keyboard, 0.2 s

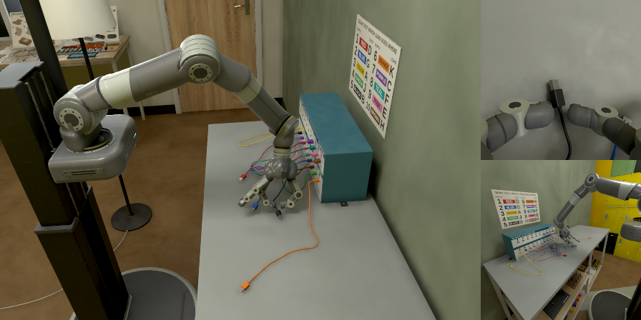R 83 862 991, -11 90 -43, -99 -9 6, 12, tips 0 -19 158, 30 124 157, 0 16 160, -30 120 161. Base. Camera 893, -3 55 83, 100 5 0

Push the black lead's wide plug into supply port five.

> x2 thumb 0 2 0 index 0 1 -1 middle 0 -1 0 ring 0 1 -1
